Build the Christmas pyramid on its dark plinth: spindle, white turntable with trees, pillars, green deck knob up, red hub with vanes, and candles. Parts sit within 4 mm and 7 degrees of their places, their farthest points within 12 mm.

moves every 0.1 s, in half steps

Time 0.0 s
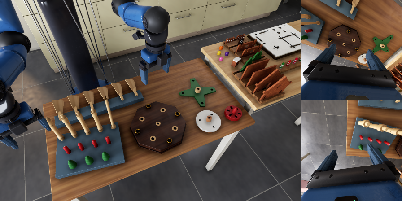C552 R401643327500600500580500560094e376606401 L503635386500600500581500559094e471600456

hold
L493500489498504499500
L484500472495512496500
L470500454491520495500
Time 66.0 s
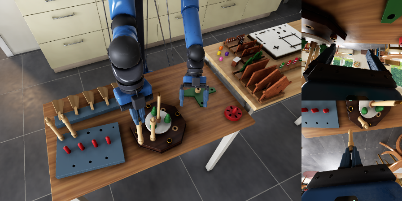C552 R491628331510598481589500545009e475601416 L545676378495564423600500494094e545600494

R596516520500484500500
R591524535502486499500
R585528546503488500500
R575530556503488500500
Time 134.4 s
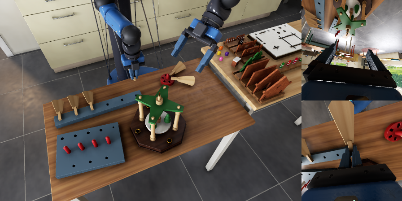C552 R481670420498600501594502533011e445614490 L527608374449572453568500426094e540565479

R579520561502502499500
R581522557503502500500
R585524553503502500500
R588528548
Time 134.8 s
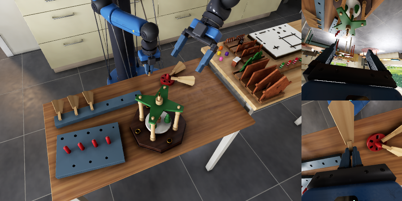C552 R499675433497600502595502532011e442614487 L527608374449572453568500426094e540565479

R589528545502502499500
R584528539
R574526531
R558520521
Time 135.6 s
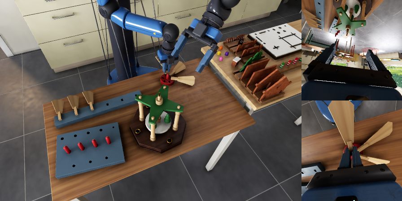C552 R519682442497600503595502531011e451615478 L527608374449572453568500426094e540565479

hold
R502512499
R502524499
R500524500
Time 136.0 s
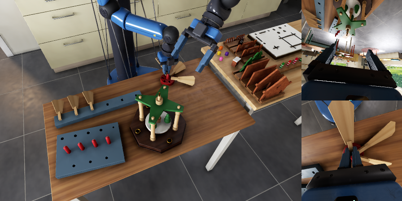C552 R520685442497600503595502531011e452614478 L527608374449572453568500426094e540565479

R500518500
hold
R500506500
hold
hold
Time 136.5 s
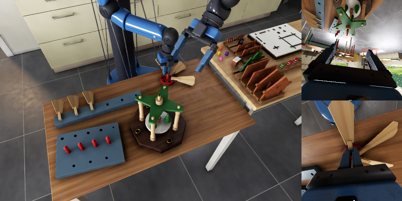C552 R520687442498600503595501531011e452614478 L527608374449572453568500426094e540565479

R500502500
R500502500500500500510
hold
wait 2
R500500500
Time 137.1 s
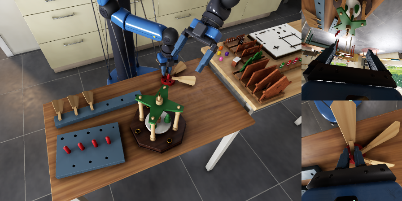C552 R520687442498600503595501531020e451614478 L527608374449572453568500426094e540565479

R500492500
R500484500
R500482500497500497500
R500486500496500495500
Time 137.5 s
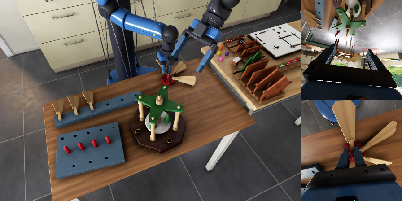C552 R520684442499600501595500531021e451615479 L527608374449572453568500426094e540565479

R500492500
hold
R500498500499500498479
hold
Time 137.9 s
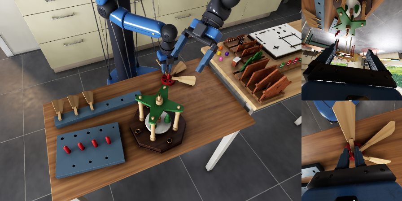C552 R520683442500600500595499531021e449615479 L527608374449572453568500426094e540565479

hold
hold
hold
hold
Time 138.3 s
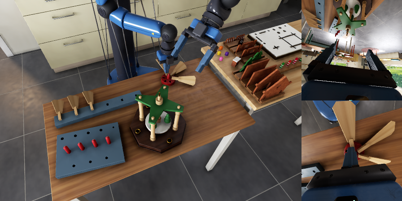C552 R520683442501600500595499531000e449615479 L527608374449572453568500426094e540565479

R500502500
R500514500
R498524501
R498526501
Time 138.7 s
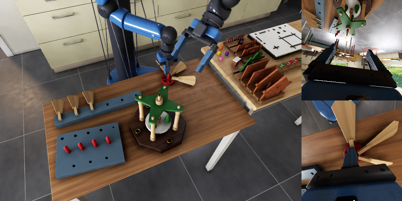C552 R520686442501600500595499531000e450614479 L527608374449572453568500426094e540565479

R497526503
R497518503
hold
hold
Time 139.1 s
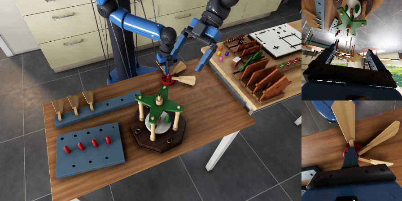C552 R520687442501600500595499531000e450614479 L527608374449572453568500426094e540565479

hold
R497508503
R498500501
R498492501
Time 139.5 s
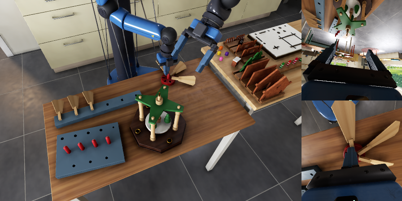C552 R520687442501600500595499531000e450615479 L527609374449572453568500426094e540565479

R498482501501500502533
R492470497
R482462489
R461464476498498501500
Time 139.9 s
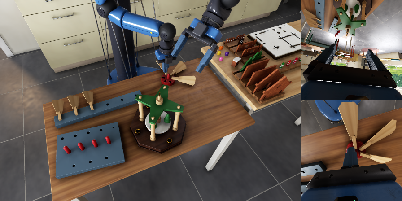C552 R517680440500600501595500531002e448615480 L527608374449572453568500426094e540565479

R438468461
R423474453500498500500
R415478449500496500500
R412482446
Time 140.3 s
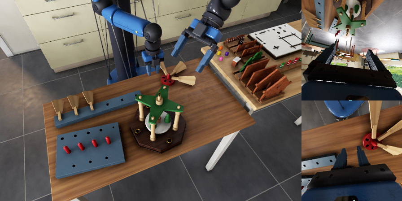C552 R499674430500600501594499533033e443614485 L527608374449572453568500426094e540565479

R412486446498498501500
R412488446498496501500
R409492446
R409496446500498500500
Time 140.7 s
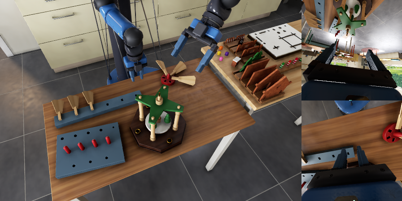C552 R479672418501600501594499535033e444614490 L527608374449572453568500426094e540565479

R411500445498498501500
R409506443498496501500
R411512445
R411512445500498503500
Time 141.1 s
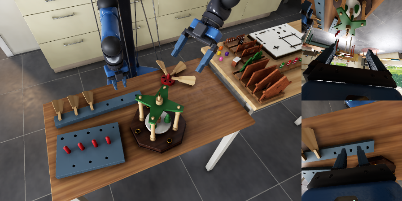C552 R460674406501600501593499537033e449614486 L527608374449572453568500426094e540565479

R409512446
R409510443
R412510444
R418508447
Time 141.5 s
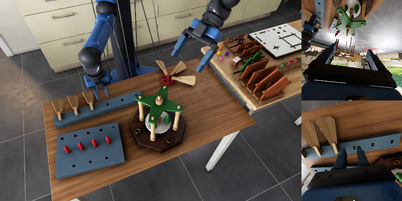C552 R440676394500600501593499538033e450614474 L527608374449572453568500426094e540565479

R426506453498502501500
R443502464
R464500476
R481500487
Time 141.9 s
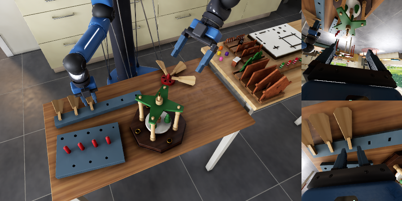C552 R429677387500600500593500537033e447613465 L527608373449572453568500426094e540565479

hold
hold
hold
R500514500
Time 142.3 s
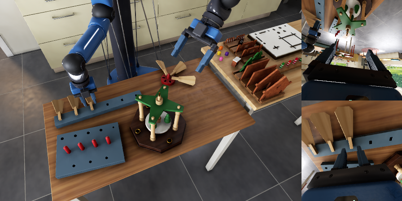C552 R429677387500600500593500537033e447613465 L527608374449572453568500426094e540565479

R499530498
R499538498
R499538498
R498532501
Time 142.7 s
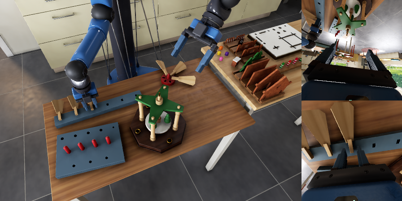C552 R429685386500600500593500537033e446613463 L527608374449572453568500426094e540565479

R498524501500500500467
R500512500
hold
hold
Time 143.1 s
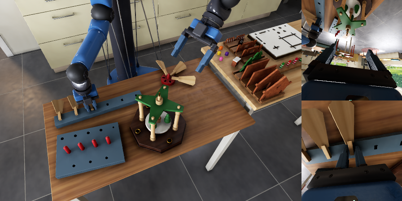C552 R429688386500600500593500537016e446613463 L527608374449572453568500426094e540565479

hold
hold
hold
R500492500
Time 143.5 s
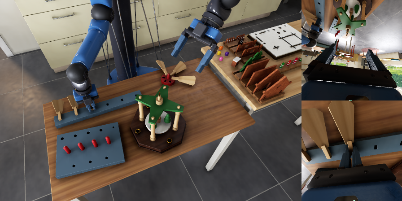C552 R429688386500600501593500537011e446613463 L527608374449572453568500426094e540565479

R500482500
R500470500
R501462502
R508454503500492500500
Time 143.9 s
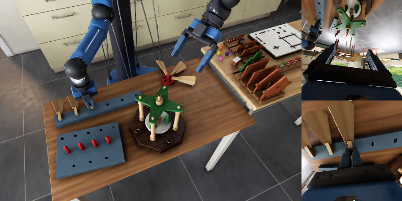C552 R429680387500600500593500537011e446613464 L527608374449572453568500426094e540565479

R518452508500480500500
R534458518500462500500
R549466524500446500500
R557474527500438500500
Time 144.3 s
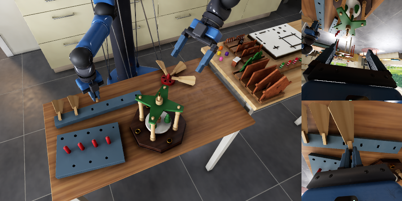C552 R438672391499600500576501565011e448614469 L527608374449572453568500426094e540565479

R559478529502436499500
R562482529502436499500
R562486529500436500500
R564490529500436500500
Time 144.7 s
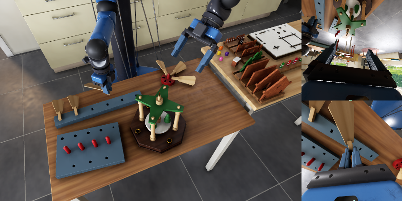C552 R451668397499600500535501594011e450614476 L527608374449572453568500426094e540565479

R566494531502436499500
R569498531500436500500
R570502532500438500500
R570506532500438500500
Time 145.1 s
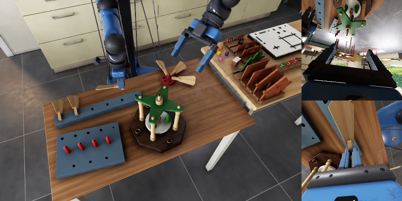C552 R467668404498600500487500599011e449614481 L527608374449572453568500426094e540565479

R573512533502436499500
R575514533500438497500
R575518533499438498500
R575520533500436500500
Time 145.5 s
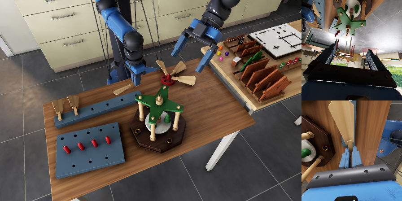C552 R484672411499600499441500581011e448614483 L527608374449572453568500426094e540565479

R575520533500436500500
R575518533499438498500
R575518533500438497500
R574518531500438497500
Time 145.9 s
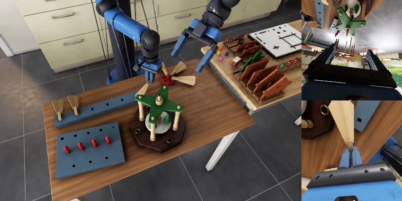C552 R500676419500600498410500544011e448614481 L527608374449572453568500426094e540565479

R573518530499436498500
R572516528499436498500
R569516528500438500500
R563516528500442500500
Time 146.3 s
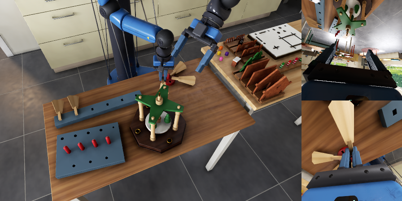C552 R516680425500600497400500497011e452614477 L527608374449572453568500426094e540565479

R558512524500448497500
R545508519500460497500
R529506512499472498500
R514502507500486500500
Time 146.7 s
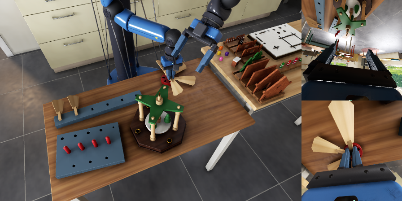C552 R524682429502600497405501469011e457614474 L527608374449572453568500426094e540565479

hold
hold
hold
hold
R500512503
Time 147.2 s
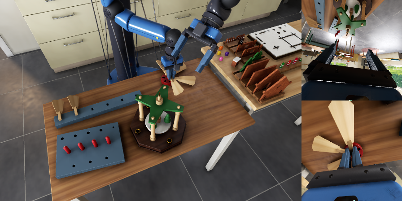C552 R525682429502600498405501469011e457614474 L527608374449572453568500426094e540565479

R500524503
R501524502
R500518500
R498510501
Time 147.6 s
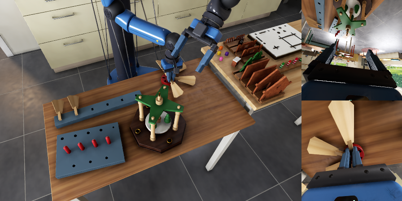C552 R525687429502600498405501469011e458614474 L527608374449572453568500426094e540565479

hold
hold
hold
R500502500500500500510
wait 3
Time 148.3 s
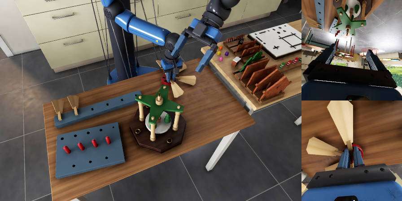C552 R525687429502600498405501469020e458614474 L527608374449572453568500426094e540565479

R500500500
R500492500
R500484500501500502500
R500482500503500503500
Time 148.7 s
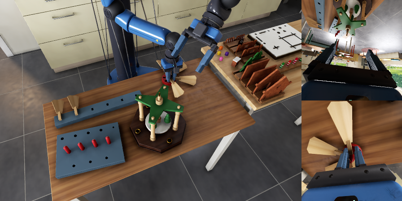C552 R525685429502600498405501469021e458614474 L527608374449572453568500426094e540565479

R500486500505500503500
R500492500
hold
hold
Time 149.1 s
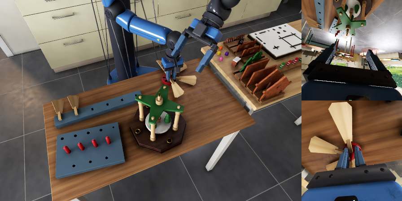C552 R525683429500600501405500469021e459614473 L527608374449572453568500426094e540565479

R500498500500500500479
hold
R500500500
hold
hold
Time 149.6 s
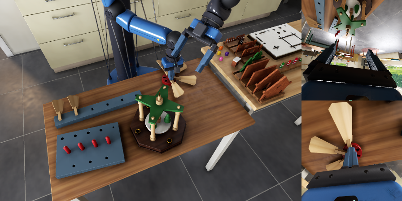C552 R525683429500600501405500469000e459614473 L527608374449572453568500426094e540565479

hold
R500506500
R500518503
R500526503
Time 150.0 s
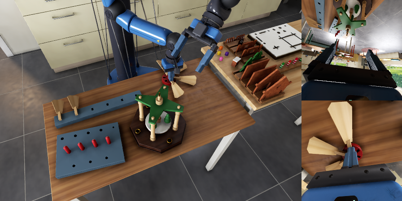C552 R525686429500600500405500469000e459614473 L527608374449572453568500426094e540565479

R497528503
R497522503
R497522503
hold
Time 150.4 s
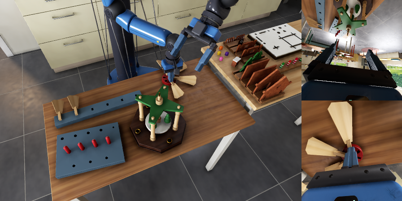C552 R525687429501600500405501469000e459614473 L526608374449572453568499426094e540565479

hold
hold
R497512503
R498502501
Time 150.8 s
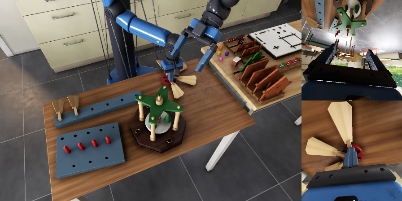C552 R525687429501600500405501469000e459614473 L527608374449572453568500426094e540565479

R498492501
R497484500500500500533
R493470498498506501500
R482458494498514501500
